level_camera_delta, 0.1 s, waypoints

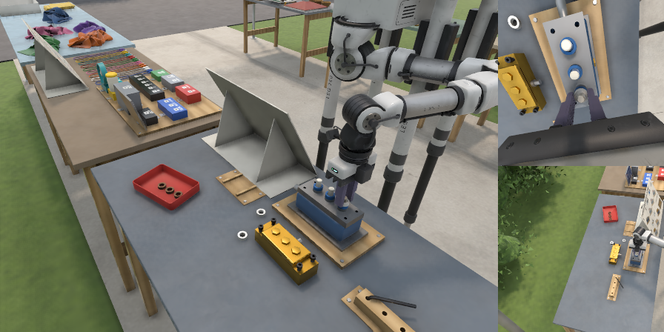R 231 522 601, 0 100 0, 82 0 58, 24. Base. Camera 639, 0 58 82, 100 0 0

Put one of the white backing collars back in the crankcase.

R500500500500499501514 B500500500
